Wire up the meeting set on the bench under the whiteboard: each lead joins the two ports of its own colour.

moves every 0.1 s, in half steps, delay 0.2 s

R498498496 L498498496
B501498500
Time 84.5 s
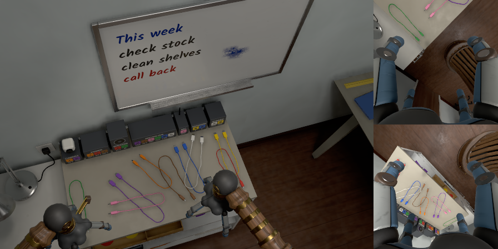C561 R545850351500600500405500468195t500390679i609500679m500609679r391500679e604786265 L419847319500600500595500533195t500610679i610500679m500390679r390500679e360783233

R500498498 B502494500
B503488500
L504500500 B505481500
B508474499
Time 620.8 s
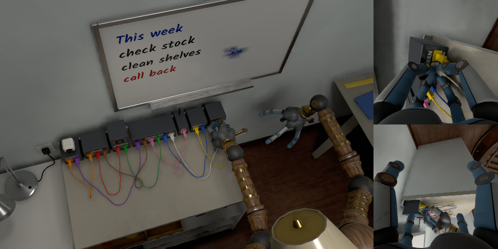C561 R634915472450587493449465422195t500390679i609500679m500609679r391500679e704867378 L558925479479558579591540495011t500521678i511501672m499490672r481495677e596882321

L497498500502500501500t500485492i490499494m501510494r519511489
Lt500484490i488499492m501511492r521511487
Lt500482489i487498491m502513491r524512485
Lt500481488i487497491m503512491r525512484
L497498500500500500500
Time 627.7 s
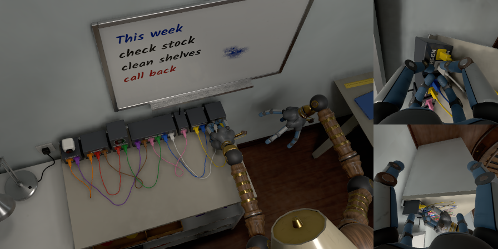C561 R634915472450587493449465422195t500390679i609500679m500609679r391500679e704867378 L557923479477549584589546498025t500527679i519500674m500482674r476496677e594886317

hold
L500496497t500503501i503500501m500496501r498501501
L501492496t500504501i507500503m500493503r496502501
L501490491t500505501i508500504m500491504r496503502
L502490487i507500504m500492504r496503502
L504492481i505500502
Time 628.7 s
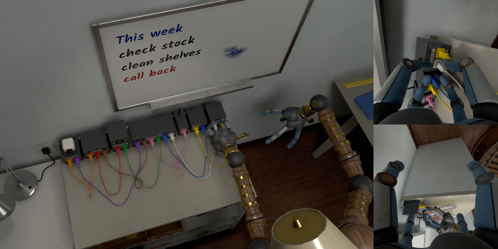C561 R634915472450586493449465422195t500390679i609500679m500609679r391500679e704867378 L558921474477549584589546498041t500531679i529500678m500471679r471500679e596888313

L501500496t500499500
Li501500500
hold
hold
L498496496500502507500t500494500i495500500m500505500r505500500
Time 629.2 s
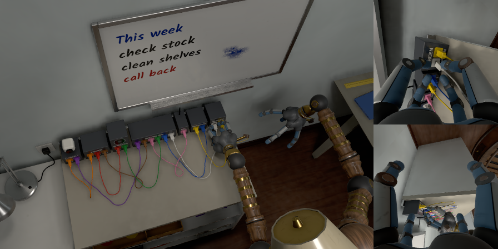C561 R634915472450587493449465422195t500390679i609500679m500609679r391500679e704867378 L559922474476549584589546498040t500530679i530500679m500471679r471500679e596889312

L500498497500504514500i496500500
L500498497500506517500i495500500
L501498496500506517500t500497498i496500498m500504498r505500498
L501502496499506516500t500500499i498500500m500501500r501500500
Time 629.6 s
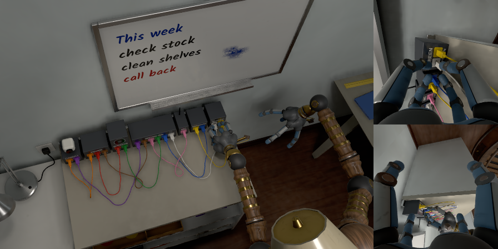C561 R634915472450587493449465422195t500390679i609500679m500609679r391500679e704867378 L559922473475547584584554495030t500524679i526500679m500475679r475500679e595890311

L501504496497506515500
L498510496499504512500t500501501e499500502
L498516496
L499520494
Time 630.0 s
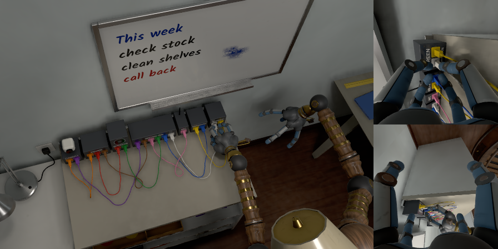C561 R634915472450587493449465422195t500390679i609500679m500609679r391500679e704867378 L559923473473545585577563491029t500524678i524500679m500476679r476500679e594891310

L500520493
L500516493
L501512496
L500508497
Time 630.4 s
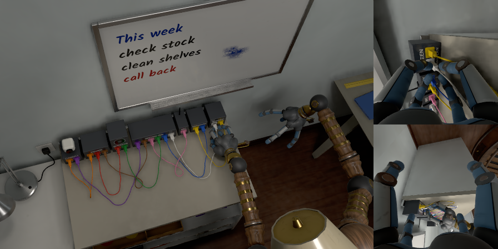C561 R634915472450587493449465422195t500390679i609500679m500609679r391500679e704867378 L559928472473545585577563491029t500524679i524500679m500476679r476500679e593893309

hold
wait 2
L500498497t500495500i495500500m500505500r505500500
hold
Lt500495500i495500500m500506500r506500500
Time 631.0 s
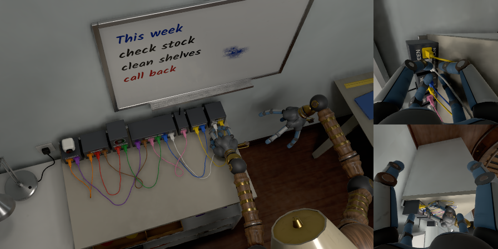C561 R634915472450587493449465422195t500390679i609500679m500609679r391500679e704867378 L559929472473545585577563491027t500523679i523500679m500476679r477500679e593893308

L500496497499500502500t500495500i495500500m500506500r506500500
L501494498t500495500i495500500m500506500r506500500
L501492498t500495500i495500500m500506499r506500499
L500492497t500495500i494500500m500506499r507500499
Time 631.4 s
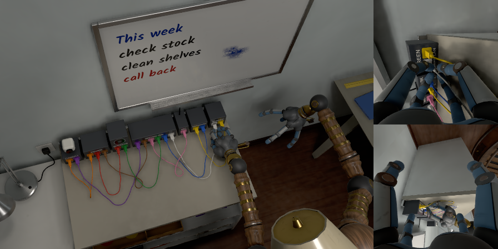C561 R634915472450587493449465422195t500390679i609500679m500609679r391500679e704867378 L560929472473545585577563491013t500516679i517500679m500483680r483500680e593892309

L500492497t500495500i494500499m500506499r507500499
L499492502t500495500i499499499m500501499r507500499
L498494506t500494499r503500498
L497496508t500496498i493499497m500506497r508500496
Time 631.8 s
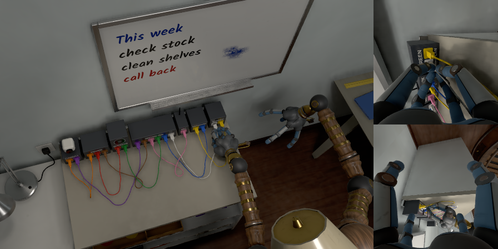C561 R634915472450587493449465422195t500390679i609500679m500609679r391500679e704867378 L560927472472545585577563491006t500512680i514501680m500487680r487500681e594892309

L494498508t500493496i489500495m500511495r512501494
L493500510501500498500t500494496
L492500511
L490500510
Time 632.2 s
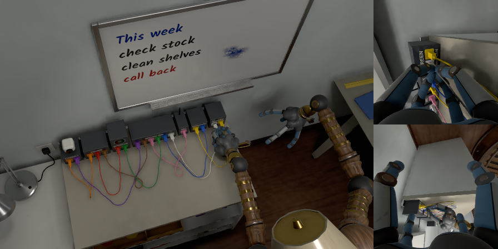C561 R634915472450586493449465422195t500390679i609500679m500609679r391500679e704867379 L560927473473546585577563491005t500512680i513500679m499487679r487500680e594891310

L491500513
L491500513
L491500513
L492502511
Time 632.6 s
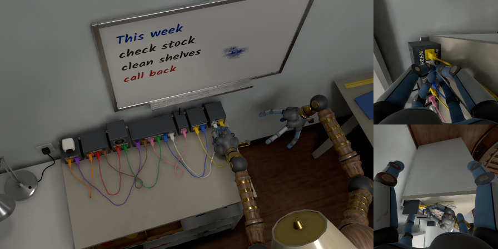C561 R634915472450587493449465422195t500390679i609500679m500609679r391500679e704867379 L560927474473546585577563491005t500512680i513500679m499488679r487501680e593891311

L492502514
L492502514
hold
L492504514500500500500t500492495i489500494m501511494r513500493
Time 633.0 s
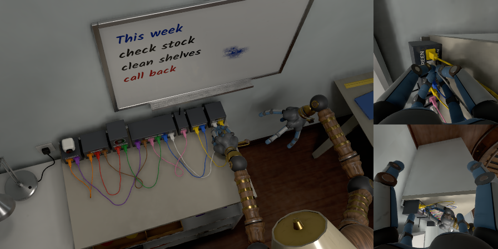C561 R634915471450587494449465422195t500390679i609500679m500609679r391500679e704867379 L559927474473545585577563491005t500512680i513500679m499488679r487500680e593891311

Lt500491495i488500493m501512493r514500492
L492504511m501513493
L495502507t500496497i493500496m501506496r508499495
L497500500t500506499i505500499m501495499r496499498
L498498499t500513499i512500499m501488499r488500499
L500498497t500514500i513500500m500486500r487500500
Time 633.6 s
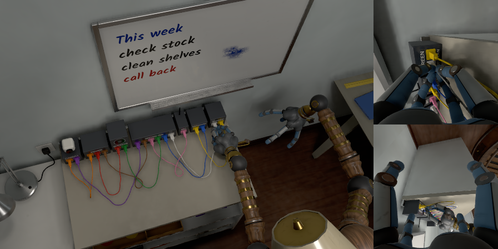C561 R634915472450587493449465422195t500390679i609500679m500609679r391500679e704867379 L559927474473546585577563491005t500512679i513500679m500487679r487500679e593891311

L500494493m500489501r489500501
L501492491i505500501m500495501r495500501
L501488491
L502482490
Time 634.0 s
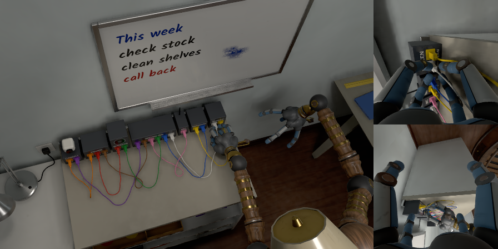C561 R634915472450587493449465422195t500390679i609500679m500609679r391500679e704867379 L560926474473546585577563491033t500526679i526500679m500474679r474500679e593891310

L502472487
L503464482t500503500i503500500m500497500r497500500
L504456476t500508500i509500500m500491500r491500500
L508448471t500512500i513500500m500487500r487500500
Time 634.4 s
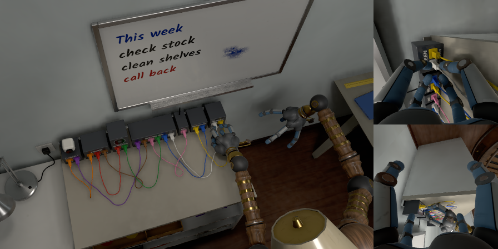C561 R634915472450586493449465422195t500390679i609500679m500609679r391500679e704867378 L560922472473546585577563491033t500527679i526500679m500474679r474500679e595892308

L508440464i511500500m500489500
L508434457e523492474
L508430442e525496464
L509430428e520502453
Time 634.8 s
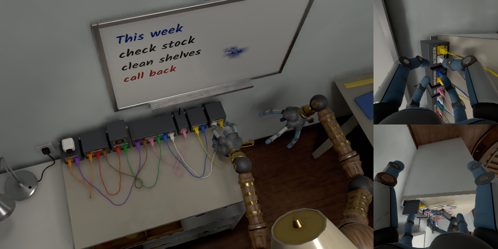C561 R634915472450586493449464422195t500390679i609500679m500609679r391500679e704867378 L563908464473545585577563491058t500539679i539500679m500461679r461500679e598892302

L508436418e516508445
L506440411e514508441
L505444409e511508439
L506448411e510504441
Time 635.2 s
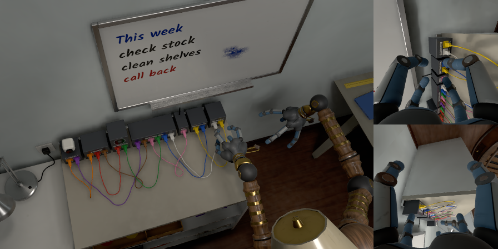C561 R634915472450586493449464422195t500390679i609500679m500609679r391500679e704867379 L565893446474545585577563490059t500539679i539500679m500461679r461500679e601894288

L504454417
L504456427e479524463
L502464441e441548486
L500474454e432548499
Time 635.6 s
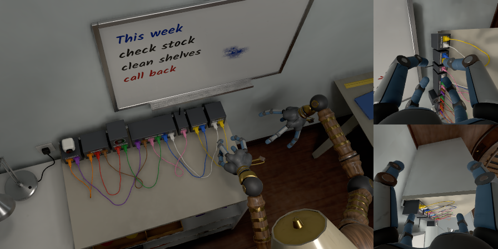C561 R634915472450586493449464422195t500390679i609500679m500609679r391500679e704867379 L567883428474545585577563491059t500539679i539500679m500461679r461500679e599898276

L499484470e453530504
L500492486e475514507
hold
hold
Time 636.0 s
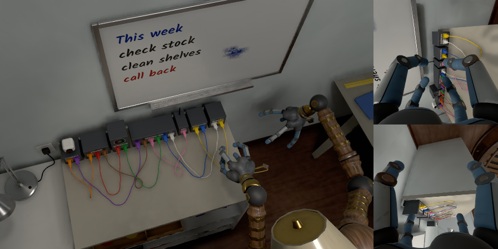C561 R634915472450587493449465422195t500390679i609500679m500609679r391500679e704867379 L567879421473545585577563491059t500539679i540500679m500460679r461500679e588906276

hold
hold
hold
hold
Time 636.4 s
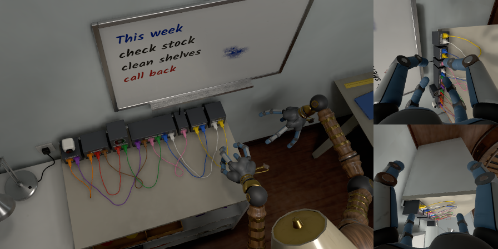C561 R634915472450587493449465422195t500390679i609500679m500609679r391500679e704867379 L567879421473546585577563491059t500539679i540500679m500460679r461500679e587906276

hold
L498498496
hold
hold
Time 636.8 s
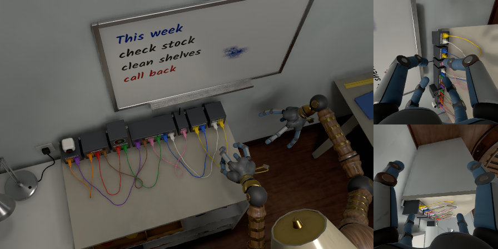C561 R634915472450587493449465422195t500390679i609500679m500609679r391500679e704867379 L567879421473546585577563491059t500539679i540500679m500460679r461500679e587906276

hold
hold
hold
hold
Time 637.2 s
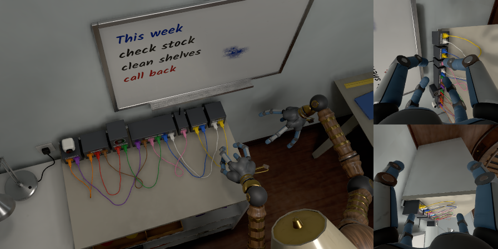C561 R634915472450587493449465422195t500390679i609500679m500609679r391500679e704867379 L567879421473546585577563491059t500539679i540500679m500460679r461500679e587906276

done
